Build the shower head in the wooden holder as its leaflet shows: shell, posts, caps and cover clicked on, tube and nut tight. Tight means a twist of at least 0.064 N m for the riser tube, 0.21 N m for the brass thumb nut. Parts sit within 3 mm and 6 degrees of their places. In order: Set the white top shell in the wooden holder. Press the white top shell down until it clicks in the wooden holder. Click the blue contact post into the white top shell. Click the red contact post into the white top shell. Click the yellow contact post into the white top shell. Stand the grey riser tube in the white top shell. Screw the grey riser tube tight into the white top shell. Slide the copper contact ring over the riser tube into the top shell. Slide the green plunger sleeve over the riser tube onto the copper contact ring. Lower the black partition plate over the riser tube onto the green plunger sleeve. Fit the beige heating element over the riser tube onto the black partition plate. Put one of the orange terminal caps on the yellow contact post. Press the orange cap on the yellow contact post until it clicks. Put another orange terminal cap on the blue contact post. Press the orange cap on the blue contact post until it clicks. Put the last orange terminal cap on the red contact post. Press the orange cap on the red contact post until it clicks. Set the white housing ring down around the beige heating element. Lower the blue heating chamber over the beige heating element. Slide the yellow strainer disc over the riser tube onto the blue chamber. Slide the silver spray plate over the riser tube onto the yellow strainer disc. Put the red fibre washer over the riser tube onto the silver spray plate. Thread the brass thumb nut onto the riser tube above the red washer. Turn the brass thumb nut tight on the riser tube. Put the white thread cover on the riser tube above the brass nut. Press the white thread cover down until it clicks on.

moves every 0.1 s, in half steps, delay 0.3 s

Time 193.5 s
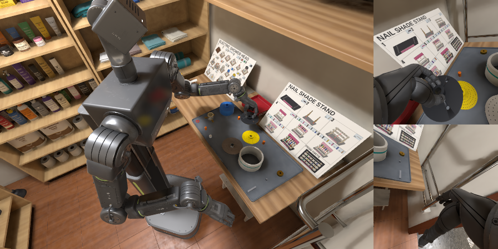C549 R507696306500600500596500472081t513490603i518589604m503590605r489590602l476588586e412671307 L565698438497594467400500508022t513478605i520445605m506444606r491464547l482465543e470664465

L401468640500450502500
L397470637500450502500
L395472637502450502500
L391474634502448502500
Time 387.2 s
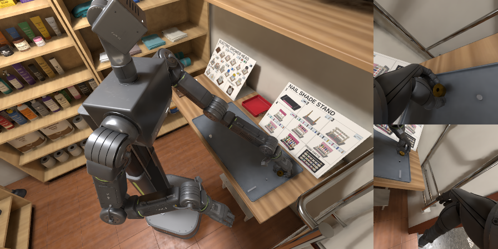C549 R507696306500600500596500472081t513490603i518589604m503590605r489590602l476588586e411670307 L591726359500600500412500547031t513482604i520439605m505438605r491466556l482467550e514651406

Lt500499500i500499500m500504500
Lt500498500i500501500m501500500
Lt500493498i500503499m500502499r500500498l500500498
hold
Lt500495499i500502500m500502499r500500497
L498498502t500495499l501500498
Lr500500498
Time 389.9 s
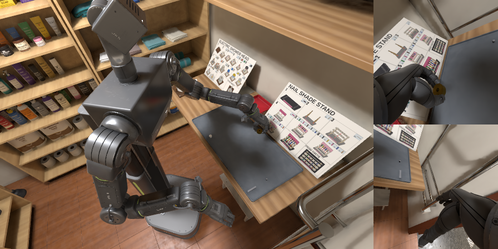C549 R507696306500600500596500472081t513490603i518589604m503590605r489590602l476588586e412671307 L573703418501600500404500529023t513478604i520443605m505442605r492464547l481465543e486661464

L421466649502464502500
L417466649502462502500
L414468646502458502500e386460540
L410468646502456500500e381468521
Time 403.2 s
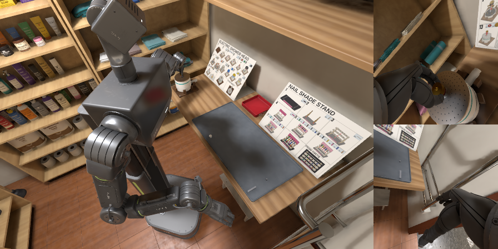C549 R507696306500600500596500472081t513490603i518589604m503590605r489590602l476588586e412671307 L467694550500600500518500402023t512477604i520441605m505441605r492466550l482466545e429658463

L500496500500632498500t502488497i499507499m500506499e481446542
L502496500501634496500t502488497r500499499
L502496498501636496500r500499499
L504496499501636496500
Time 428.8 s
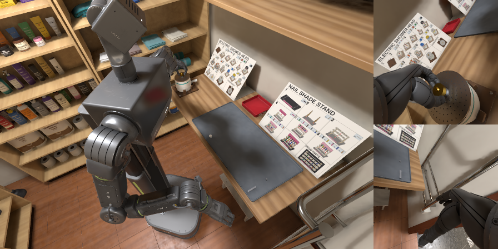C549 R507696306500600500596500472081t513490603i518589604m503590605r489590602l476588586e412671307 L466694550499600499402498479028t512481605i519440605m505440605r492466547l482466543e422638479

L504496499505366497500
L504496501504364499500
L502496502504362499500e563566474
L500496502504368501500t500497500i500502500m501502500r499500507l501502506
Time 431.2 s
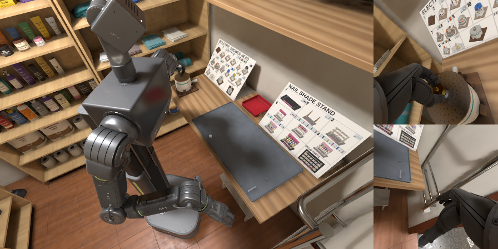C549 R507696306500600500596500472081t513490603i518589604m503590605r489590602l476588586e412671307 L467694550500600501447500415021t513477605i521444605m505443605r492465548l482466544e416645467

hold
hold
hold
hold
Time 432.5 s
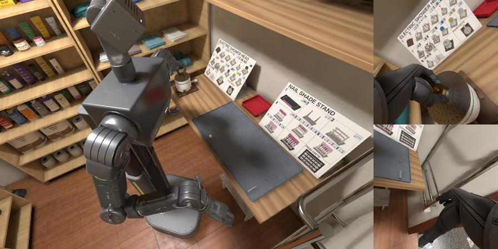C549 R507696306500600500596500472081t513490603i518589604m503590605r489590602l476588586e412671307 L466694550500600500412500452021t513477605i521444605m505443605r492464548l482465543e418642473

L500498498500566502500
L500498500500582500500
L502496500500562498500
hold
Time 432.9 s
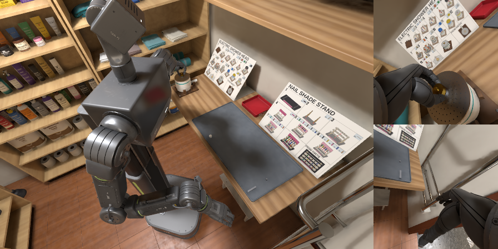C549 R507696306500600500596500472081t513490603i518589604m503590605r489590602l476588586e412671307 L466694550499600500406500465021t512477605i521444605m505443605r492464548l482465543e420641475

hold
hold
hold
L502498498500526500500
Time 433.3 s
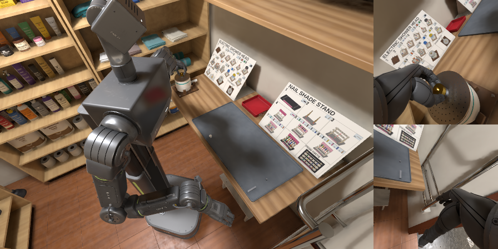C549 R507696306500600500596500472081t513490603i518589604m503590605r489590602l476588586e412671307 L466694550501600500400501491021t512477605i521444605m505443605r492464548l482465543e424638480

L502498498500548500500
L502496498500544500500
L502496498500526500500
hold
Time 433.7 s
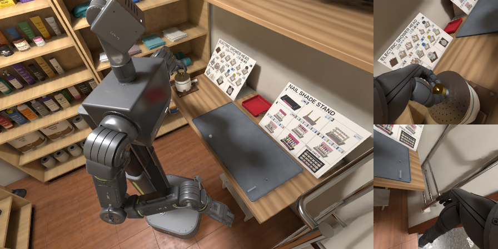C549 R507696306500600500596500472081t513490603i518589604m503590605r489590602l476588586e412671307 L466694550501600500400501498021t512477605i521444605m505443605r492464548l482465543e425638481

hold
hold
hold
Lt500484495i498507498m500507497
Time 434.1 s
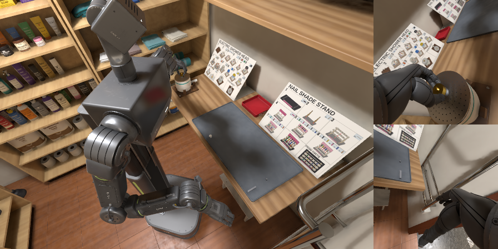C549 R507696306500600500596500472081t513490603i518589604m503590605r489590602l476588586e412671307 L466694550501600500401501514021t513477605i521444605m505443605r492464548l482465543e429636486

Lt500499500i500501500m500501500
Lt500501500i500499500m500499500
Lt500501500i500499500m500498500
Lt500501500i500498500m500498500
Lt500501500i500497500m500497500
Lt500504499i500496500m500497500r500500501l500500502
Lt499504499r500503503l500501503
Lt499502500r500501505l500501505
hold
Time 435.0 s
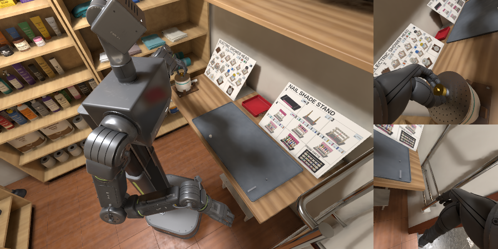C549 R507696306500600500596500472081t513490603i518589604m503590605r489590602l476588586e412671307 L467694550501600500401501514030t513482605i521440605m505439605r492464548l482465543e430636486

L500498498500502500500t500499500r500501503e499492504
L500500498500506500500r500500502l500500501e501486506
L500500498502482502500r500500502l500500501e477496490
L498500498500440502500r500500502l501501502
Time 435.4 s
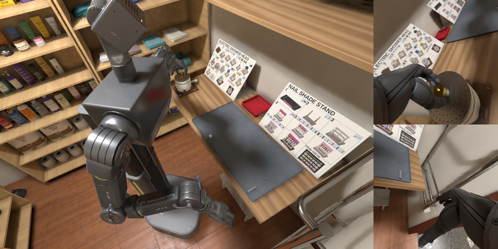C549 R507696306500600500596500472081t513490603i518589604m503590605r489590602l476588586e412671307 L467694550501600500401501514033t512484605i520438605m505438605r492466552l482466548e430636486

L499498496500400500500e431546422
L499496496500376498500r500500501e436556409
L499496496502366498500
L500496498502364498500e467546426
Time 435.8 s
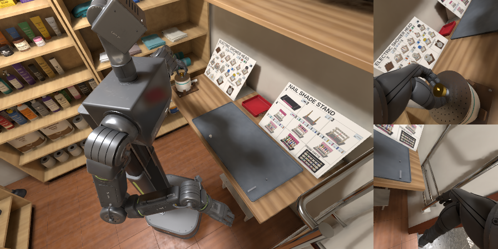C549 R507696306500600500596500472081t513490603i518589604m503590605r489590602l476588586e412671307 L467694550499600500401499488033t513483604i520438605m505438605r492467555l482467550e423637481

L504496499504366499500
L506496499504366499500
L504496501504364499500
L502494500506364499500
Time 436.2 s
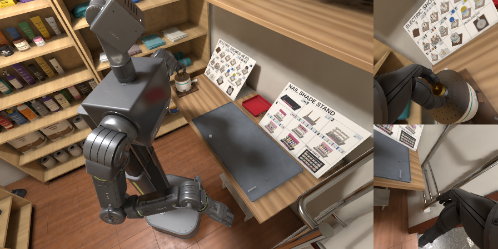C549 R507696306500600500596500472081t513490603i518589604m503590605r489590602l476588586e412671307 L466694550498600498437498423033t513483604i520438605m505438605r492466556l482467550e417645468

L500494500506384501500t500495500i499505500m500505500e574552494
L500494500504424501500
L500496500502462502500i500505500m500505500
L498498500502484502500t500496500i500501500m500500499
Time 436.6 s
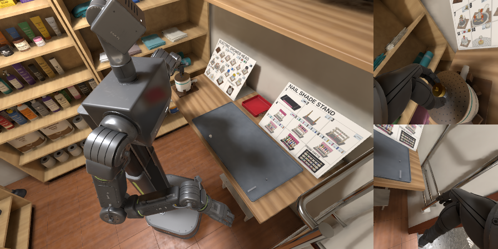C549 R507696306500600500596500472081t513490603i518589604m503590605r489590602l476588586e412671307 L467694550500600499498499400032t513483604i520438605m505438605r492466556l482467550e423654464

Lt501494498i500503499m500504498
L498498498500496500500t502483495i499508498m499509497r500500498l500500498
L498498498500520500500t503473490i498514496m499514495
L500498498500564500500t503475491i498513496m499512496r500500497
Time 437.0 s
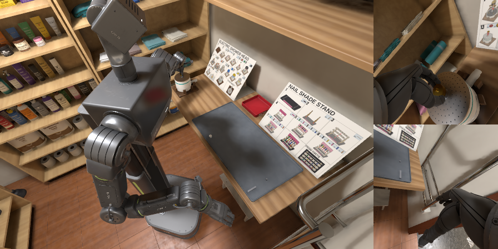C549 R507696306500600500596500472081t513490603i518589604m503590605r489590602l476588586e412670307 L467694550500600500523500403025t512479605i520442605m506441605r492466556l482467550e430657464

L500498498500604500500t502481494i498510497m500509497l501500498
L498498498500628500500t501480493r500500498
L498496500502610498500t499478492i499511497m501510496r500500498l501500498
L498496500503570496500t498476490i499513496m501512495r500500498l500500498
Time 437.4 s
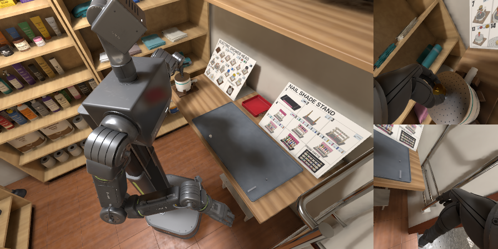C549 R507696306500600500596500472081t513490603i518589604m503590605r489590602l476588586e412670307 L467694550499600500504500400021t514477604i520443605m504444605r492466553l482467548e427656464

L498496500t496475490i499514496r500500498l500500498
Lt494475490r500500498l500500498
Lt493475490r500500498
hold
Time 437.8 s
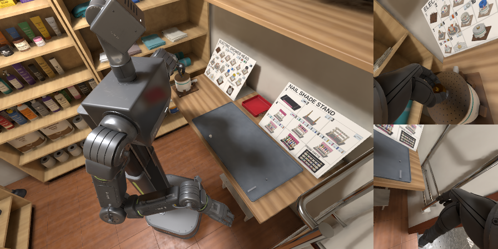C549 R507696306500600500596500472081t513490603i518589604m503590605r489590602l476588586e412670307 L467694550499600500450500413019t519476604i520444605m505444605r492467551l483467546e416646467

L500496498500506500500t492475490r499499499l500499499
L500498498500530500500e505500507
L500498498500554500500t491475490
L500496498500550500500
Lt490475490i498513496r500499499l500499499
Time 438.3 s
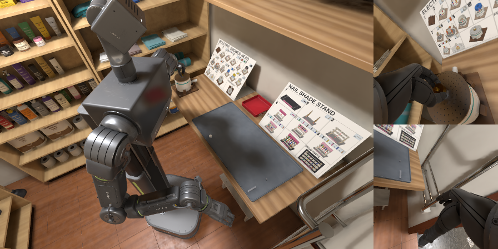C549 R507696306500600500596500472081t513490603i518589604m503590605r489590602l476588586e412670307 L467694550500600500448500415019t519476604i520444605m505445605r492467549l482467544e415645467

hold
Lt489475489r500499499
hold
Lt488475489m500511496r500499500
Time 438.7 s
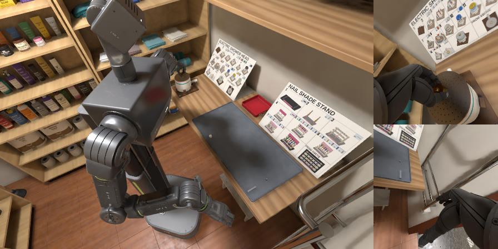C549 R507696306500600500596500472081t513490603i518589604m503590605r489590602l476588586e412671307 L467694550500600500429500430019t519476604i520444605m505444605r491466548l482466543e416643469

L500498498500514500500
L500498498500532500500t487475489
L500498500500538500500
L500498500500528500500
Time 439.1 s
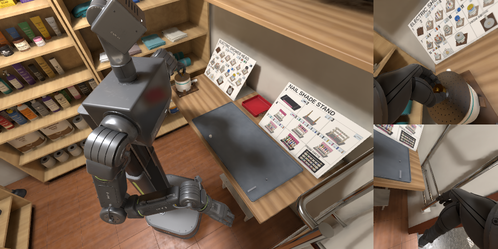C549 R507696306500600500596500472081t513490603i518589604m503590605r489590602l476588586e412671307 L467694550500600500427500432019t518476604i520444605m504444605r492464547l482465543e416643469

hold
hold
hold
hold
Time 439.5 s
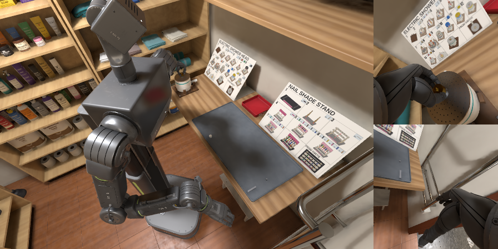C549 R507696306500600500596500472081t513490603i518589604m503590605r489590602l476588586e412671307 L467694550500600500417500444019t518476604i519444605m504444605r492464547l482465543e416642472

Lt493480493i500509497m501509497
Lt496493498i500503499m501503499
Lt500501500i500499500m500499500
Lt499501500i499499500
Lt498502500i499498500m500498500
Lt498502500i500498500m500497500
Lt498503500i500497500m500496500
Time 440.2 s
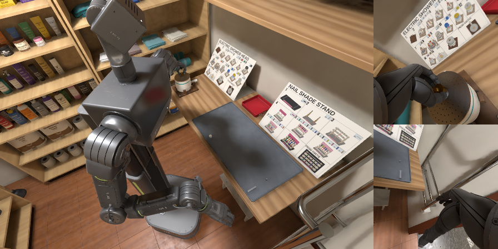C549 R507696306500600500596500472081t513490603i518589604m503590605r489590602l476588586e412671307 L467694550500600500417500444021t520477604i520443605m505444605r492464547l482465543e417641472

L500498498t498503500i500498500m500498500
L500494498e503506496
L500478498t498501500r500500501l500500501e503508496
L505458493500502500500t497501500l500501503e501508494
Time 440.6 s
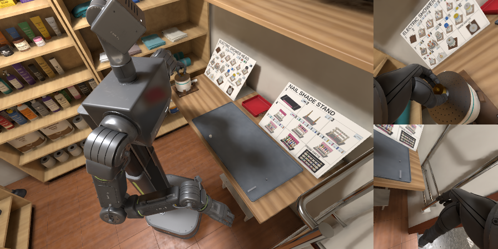C549 R507696306500600500596500472081t513490603i518589604m503590605r489590602l476588586e412671307 L467694550500600500417500445028t518480604i519440605m504440605r492464547l482465543e417641472

L527444470500510500500t497501500m501499500r500502505l500502505e493504491
L554442442500520500500t496498500i501502500m501502500r500502507l501502506
L579458409500530500500t498496500i500502500
L598478384500538500500t500487498i500506499m500506498r500500502l500500501
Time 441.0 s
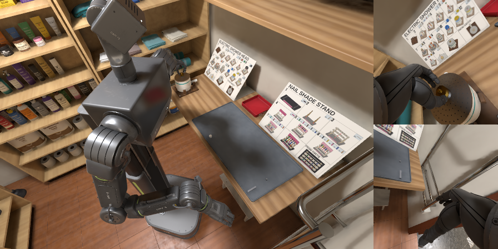C549 R507696306500600500596500472081t513490603i518589604m503590605r489590602l476588586e412671307 L467690550500600500416500446030t516482604i519439605m504440605r492465548l482466545e417642471

L605496365500542500500t500499500i500501500m500501500r500500501l500500501
L604510357498546500500t499503501r500500501
L597518350498548500500m500498501
L590524344496548497500
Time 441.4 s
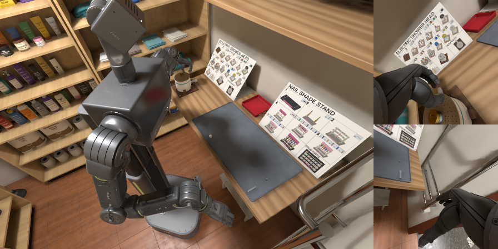C549 R507696306500600500596500472081t513490603i518589604m503590605r489590602l476588586e412671307 L480683535499600501408500461019t514475603i520443605m505443604r492466554l482467549e415643469

L580528341496548497500i500499500
L571530337498548498500
L561534334498548500500
L554538330498548500500e509528467
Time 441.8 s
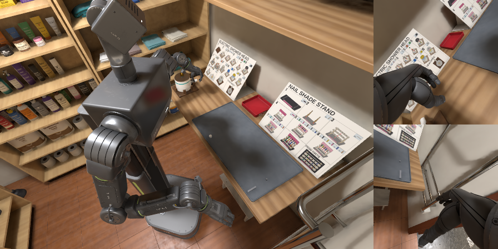C549 R507696306500600500596500472081t513490603i518589604m503590605r489590602l476588586e412671307 L498687507500600501401500490026t513480605i520442605m505442605r492466555l482468550e415648463

L542540328498548500500e510528465
L534542329498548500500e505516479
L526544328498546500500e500500502
L514548326496546499500e501492516
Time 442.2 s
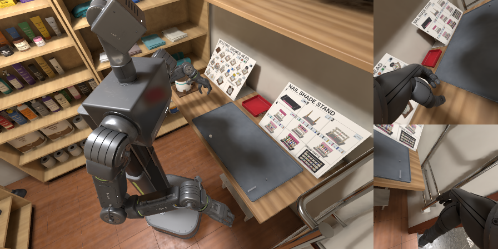C549 R507696306500600500596500472081t513490603i518589604m503590605r489590602l476588586e412671307 L507693480499600501401499517026t513480605i520441605m505442605r492466555l482468550e416652458

L503554328496546499500e506496515
L497556331496544499500e514504512
L490558347498540500500e517516497
L487556368498534500500
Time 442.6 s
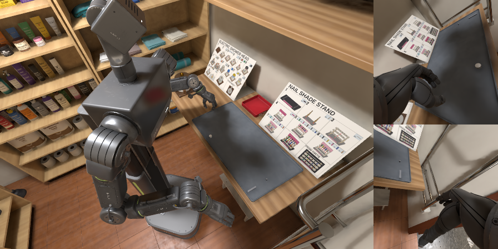C549 R507696306500600500596500472081t513490603i518589604m503590605r489590602l476588586e412671307 L511700455500600502408499539026t513480605i520441605m505442605r492466555l482468550e417653458

L488550401498524500500
L490542434498516500500e513512494
L494528465e509504506
L496514485e507500509
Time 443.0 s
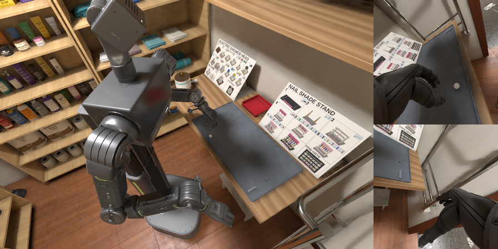C549 R507696306500600500596500472081t513490603i518589604m503590605r489590602l476588586e412671307 L509711429500600501419499559026t513480605i520441605m505442605r492466555l482468550e420656457

L499506496498502500500e503500505
hold
hold
hold
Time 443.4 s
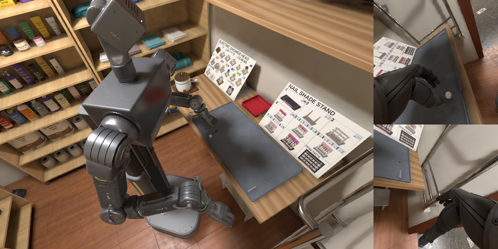C549 R507696306500600500596500472081t513490603i518589604m503590605r489590602l476588586e412671307 L509714425500600501421500562026t513480605i520441605m505442605r492466555l482468550e421656457

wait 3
L498500502
hold
hold
L500500500
hold
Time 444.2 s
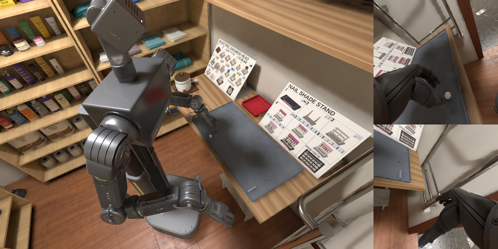C549 R507696306500600500596500472081t513490603i518589604m503590605r489590602l476588586e412671307 L509715425500600500422500562026t513480605i520441605m505442605r492466555l482468550e421656457

hold
L500518500
L502536500
L502550500
L502552500
L500544502
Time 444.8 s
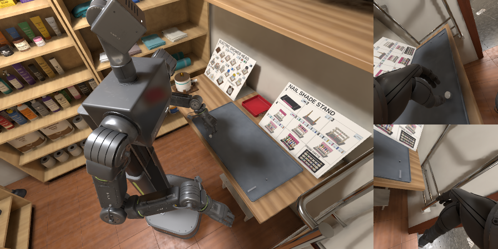C549 R507696306500600500596500472081t513490603i518589604m503590605r489590602l476588586e412671307 L508715425500600500422500562026t513480605i520441605m505442605r492466555l482468550e421656457

L500532500
L498520500
hold
hold
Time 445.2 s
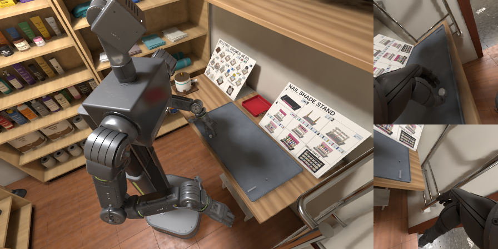C549 R507696306500600500596500472081t513490603i518589604m503590605r489590602l476588586e412671307 L509724425500600500422500562026t513480605i520441605m505442605r492466555l482468550e423658457

L500500500t500496500i500502500m500502500
Lt500494500i500504500m500505500
Lt500494500i500504500
Lt500494500i500504500m500505500
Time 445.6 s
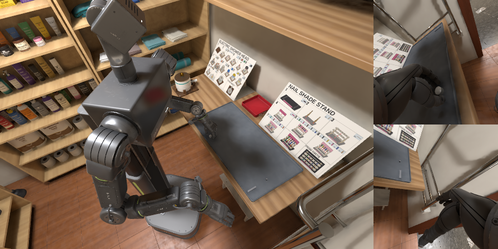C549 R507696306500600500596500472081t513490603i518589604m503590605r489590602l476588586e412671307 L509726425500600500422500562026t513480605i520441605m505442605r492466555l482468550e424658457

Lt500495500i500505500m500505500
Lm500503500
Lt500500499i500505500m500500499
Lt500494499i500501500m500502499
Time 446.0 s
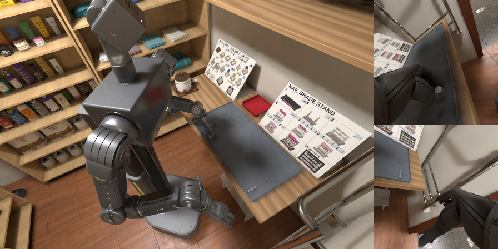C549 R507696306500600500596500472081t513490603i518589604m503590605r489590602l476588586e412671307 L509726425500600500422500562016t513474605i520446605m505447605r492466555l482468550e424659457

Lt501489497i499502499m500505498r500500498l500499498
Lt501491498i499501499m500504499l501500498
Lt501493498r500500497l501500498
Lt500494498i500503499l501500498
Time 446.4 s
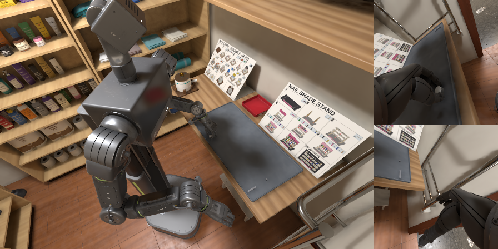C549 R507696306500600500596500472081t513490603i518589604m503590605r489590602l476588586e412671307 L509726425500600500422500562013t513474605i520449606m505447605r492466555l482468550e424659457

Lr500500498
hold
hold
L500484502500498500500r500499499l500499499
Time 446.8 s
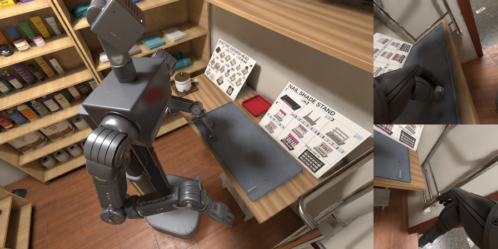C549 R507696306500600500596500472081t513490603i518589604m503590605r489590602l476588586e412671307 L509726425500600500422500562012t513472605i520448605m505448605r492466552l483467547e424659457

L501466508500496500500
L502446525500486500500t500493498r500499499
L505432545500476500500r500499499l500500499
L506426574500462500500i499503499e470472511
